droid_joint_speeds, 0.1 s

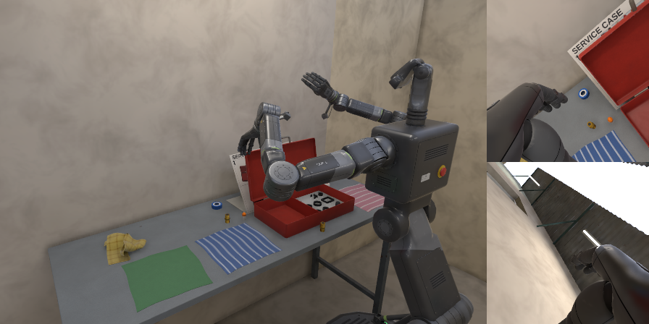R joints 85 35 -70 83 33 30 -33, 589 -22 603, 75 45 49, -62 73 28, 96, tips 15 -12 123, 21 106 124, 4 106 125, -13 107 122, -28 104 102. L joints 39 80 -10 117 78 -88 28, 399 408 351, 0 0 -100, -100 0 0, 96, tips 15 12 123, 21 -106 124, 4 -106 125, -13 -107 122, -28 -104 102. Torso joints 384. Base. Camera -646 1130 782, 79 -50 -34, -54 -84 -1

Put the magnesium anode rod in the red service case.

[-0.23, 0.06, 0.21, 0.19, 1.10, -0.85, 0.26, 0.00, 0.000, 0.000, 0.000, 0.000, 0.000, 0.000, 0.000, 0.000, 0.000, 0.000, 0.000, 0.000, 0.000, 0.000, 0.000, -0.13, 0.05, 0.03, 0.02, 0.00, 0.11, 0.01, 0.00, 0.000, 0.000, 0.000, 0.000, 0.000, 0.000, 0.000, 0.000, 0.000, 0.000, 0.000, 0.000, 0.000, 0.000, 0.000, 0.019, 0.000, 0.000, 0.00]
